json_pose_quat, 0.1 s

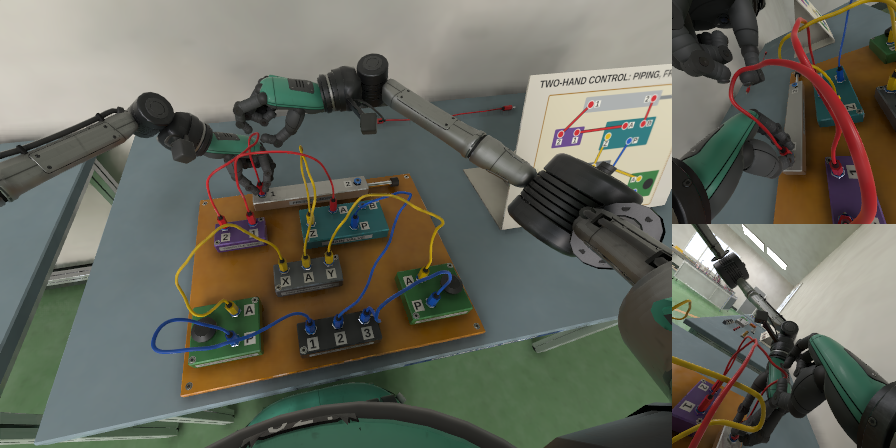R 548 38 995, 1 68 -73, 0 73 68, 8, tips 17 31 106, 18 63 108, 7 44 67, -10 42 60, -21 40 55. L 551 50 872, -15 -16 -97, -39 92 -9, 6, tips 15 -36 124, 23 -54 125, 5 -60 126, -10 -43 56, -22 -42 51. Base. Head -11 49. Camera 117 -15 1314, 57 -13 -81, -20 -98 2
{"right": {"position": [0.548, 0.038, 0.995], "rotation": [0.003, 0.000, 0.931, 0.364], "gripper": 0.008, "thumb": [0.017, 0.031, 0.106], "index": [0.018, 0.063, 0.108], "middle": [0.007, 0.044, 0.067], "ring": [-0.010, 0.042, 0.060], "little": [-0.021, 0.040, 0.055]}, "left": {"position": [0.551, 0.050, 0.872], "rotation": [0.091, 0.192, -0.975, 0.065], "gripper": 0.006, "thumb": [0.015, -0.036, 0.124], "index": [0.023, -0.054, 0.125], "middle": [0.005, -0.060, 0.126], "ring": [-0.010, -0.043, 0.056], "little": [-0.022, -0.042, 0.051]}, "base": [0.000, 0.000, 0.000], "head": [-0.199, 0.852]}

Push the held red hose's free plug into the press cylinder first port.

{"right": {"gripper": 0.024, "thumb": [0.017, 0.020, 0.107], "index": [0.016, 0.074, 0.108], "middle": [0.007, 0.044, 0.074], "ring": [-0.010, 0.041, 0.062], "little": [-0.021, 0.040, 0.059]}, "left": {"rotation": [0.090, 0.192, -0.975, 0.065], "gripper": 0.010, "thumb": [0.015, -0.035, 0.124], "index": [0.023, -0.056, 0.125], "middle": [0.005, -0.061, 0.126], "little": [-0.021, -0.041, 0.051]}}
